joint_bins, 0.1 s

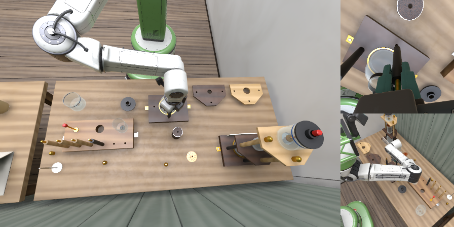R joints 31 79 -112 123 68 -78 45, 719 174 883, 0 0 -100, 80 -61 0, 17. Torso joints 470. Base. Camera 959 145 1541, -31 4 -95, -7 100 7

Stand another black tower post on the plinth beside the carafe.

128 126 126 126 125 129 128 0 128 128 128 128
